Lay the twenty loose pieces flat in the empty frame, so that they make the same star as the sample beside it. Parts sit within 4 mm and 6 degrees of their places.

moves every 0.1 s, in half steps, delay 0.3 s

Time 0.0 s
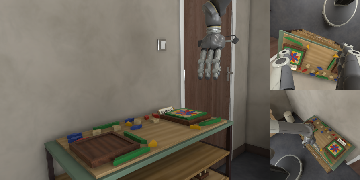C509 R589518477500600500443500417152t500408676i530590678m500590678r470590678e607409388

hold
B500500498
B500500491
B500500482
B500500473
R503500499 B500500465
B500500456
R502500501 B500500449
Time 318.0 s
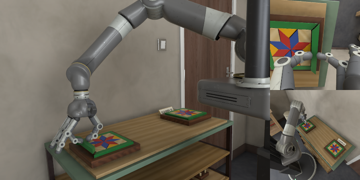C509 R446578438499600494421496439011t500480658i530611668m500515660r470615665e522446450

R503510502
R507504504
R507502507
R504504505
R502508501
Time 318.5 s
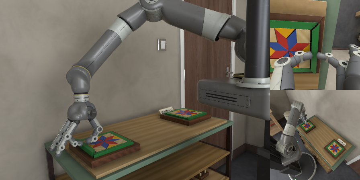C509 R446581438499600493421495439011t500480659i530611668m500515660r470615665e521448451

R500508500
hold
hold
hold
R498500499
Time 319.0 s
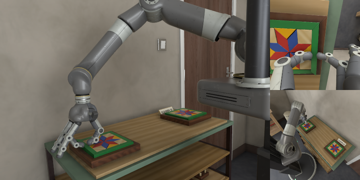C509 R447582439499600493421495439011t500480658i530611668m500515660r470615665e521448451

hold
R500500500
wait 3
R503500499
R505500496
hold
hold
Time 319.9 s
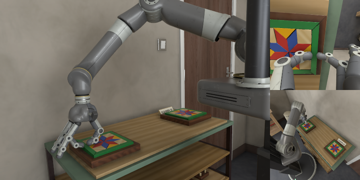C509 R447582439499600494421495439011t500480658i530611668m500515660r470615665e521448451

R500500500
R499500502
hold
hold
hold
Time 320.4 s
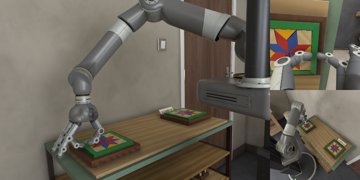C509 R447582438499600493421495439011t500480658i530611668m500515660r470615665e521448451

hold
hold
Rm500497498
R501500498
hold
R501500498
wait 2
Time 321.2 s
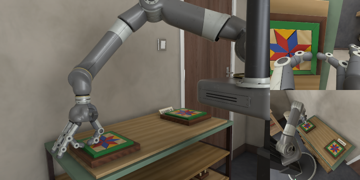C509 R447582438499600494421495439011t500480658i530611668m500515660r470615665e521448451

R500500500
hold
hold
hold
hold
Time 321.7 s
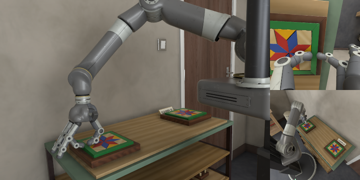C509 R447582438499600493421495439011t500480658i530611668m500515660r470615665e521448451

hold
R500488500
R500478500
R500474500t500503498m500498499
R502476501
R501484503
hold
R500500500
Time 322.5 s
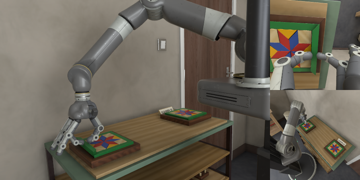C509 R447579438499600493421495439011t500480658i530611668m500515660r470615665e522446451

hold
hold
hold
hold
R498502499501500498500
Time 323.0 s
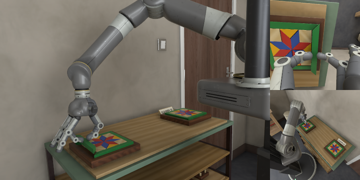C509 R447577438499600493421495439012t500480658i530611668m500515660r470615665e523444451

R494504499
R492506497503500499500
R497506498
R499508497
R500510500
R502510501
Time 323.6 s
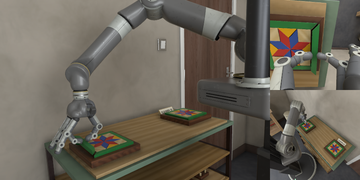C509 R446578438500600495421497439012t500480658i530611668m500515660r470615665e522446449

R505506503
R509502505
R507504504
R502508501
R501506498
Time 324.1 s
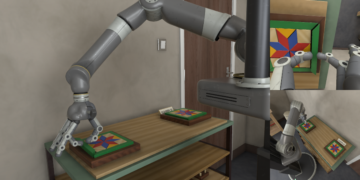C509 R447580439500600495421497439012t500480658i530611668m500515660r470615665e521447450

R503502495
hold
R501498498498500499500
R499504502496500495500
R499508502494500494500
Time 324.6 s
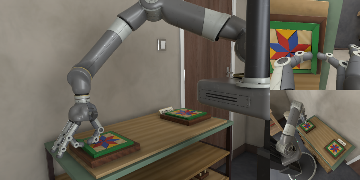C509 R447581438500600495421497439012t500480658i530611668m500515660r470615665e521447450

R499506502
R499502502
hold
hold
hold
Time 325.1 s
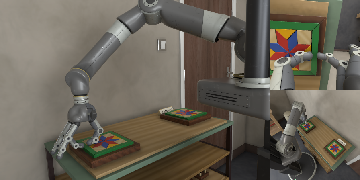C509 R447582438503600492421497439012t500480658i530611668m500515660r470615665e520450451

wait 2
Rt500501499m500498499r500501499
Rt500501500m500499500r500501500
Rt500499500m500501500
Rt500497500m500503500r500501499
Rt500495500m500505500r500500501
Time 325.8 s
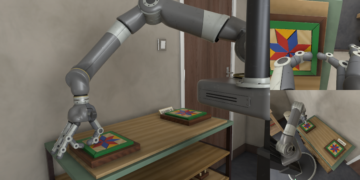C509 R447583439503600492421497439012t500480658i530611668m500516661r470614666e520450451

Rt500492500i500503498m500509500r500502499
Rt500486501i500508494m500515500r500505496
Rt500484501i500511492r500506495
Rt500485501i500510493m500508499
Rt500489501i500506495r500505495
